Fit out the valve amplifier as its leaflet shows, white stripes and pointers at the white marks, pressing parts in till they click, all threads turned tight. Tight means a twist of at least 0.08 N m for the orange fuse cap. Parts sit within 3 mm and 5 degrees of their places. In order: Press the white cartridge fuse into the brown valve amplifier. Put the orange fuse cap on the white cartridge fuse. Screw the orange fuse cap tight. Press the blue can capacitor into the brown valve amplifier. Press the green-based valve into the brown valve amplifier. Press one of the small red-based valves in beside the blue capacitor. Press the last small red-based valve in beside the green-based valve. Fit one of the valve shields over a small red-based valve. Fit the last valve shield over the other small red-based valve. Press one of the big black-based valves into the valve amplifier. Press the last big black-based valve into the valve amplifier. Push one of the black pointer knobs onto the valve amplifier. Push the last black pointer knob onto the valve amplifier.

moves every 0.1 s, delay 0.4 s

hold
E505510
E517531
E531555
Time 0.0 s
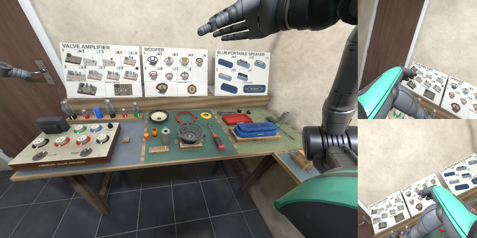C537 R520498337417538540537485592096t515488623i521606624m504606625r487607622l472604602e601552300 L425513309536541584578536448096t515512623i521394624m504394625r487393622l472396602e407584236 E477530

E537566
E530554
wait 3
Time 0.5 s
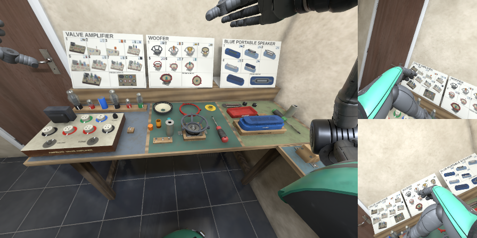C542 R525496337419538544542485590096t515488623i521606624m504606625r487607622l472604602e605550296 L429511314541541582575536444096t515512623i521394624m504394625r487393622l472396602e408582242 E480535

hold
hold
hold
hold
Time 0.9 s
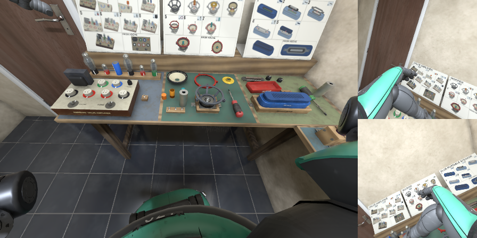C553 R536492336424538552551485585096t515488623i521606624m504606625r487607622l472604602e611547287 L438508324549541577569536437096t515512623i521394624m504394625r487393622l472396602e410579254 E486546

R500497499 L500497499
R500491498e498494500 L500490498e505493500
R501483498e496488499 L501483498e508486498
R501475497501500500500e496481498 L501476498501500500500e509479496
R500473498e496478500 L501474498e508477498
R500472499e495476500 L500472499e507475500
R500476501e496479499 L500476501e506476498
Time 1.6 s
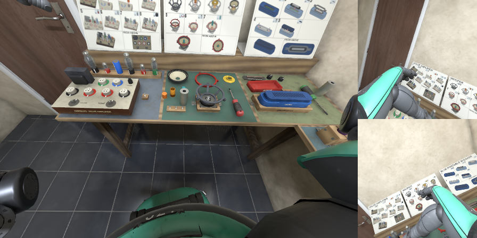C553 R536492336424539552551485585096t515488623i521606624m504606625r487607622l472604602e611546288 L438507324549541577569536437096t515512623i521394624m504394625r487393622l472396602e410578255 E486546

R500479501e497481497 L500479501e505479496
R499480500e497482497 L500480500e505480495
R500479500e497482498 L500479500e506480495
R500478500e496481498 L500478500e506479496
